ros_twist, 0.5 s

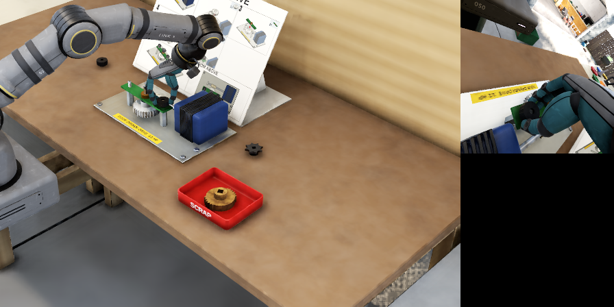R 506 -48 79, 1 0 -100, -55 83 0, 23, tips 12 19 105, 21 55 106, 5 55 106. Base. Camera -466 -1299 1058, 56 58 -58, 73 -68 2

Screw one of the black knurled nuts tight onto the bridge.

twist: {linear: {x: 0.001, y: -0.003, z: 0.000}, angular: {x: 0.00, y: 0.01, z: -2.15}}
gripper: {position: 0.007}
thumb: {thumb_x: 0.003, thumb_y: 0.012, thumb_z: -0.005}
index: {index_x: -0.001, index_y: -0.008, index_z: -0.004}
middle: {middle_x: -0.001, middle_y: -0.008, middle_z: -0.005}
cmd_vel: {linear: {x: 0.000, y: 0.000}, angular: {z: 0.000}}
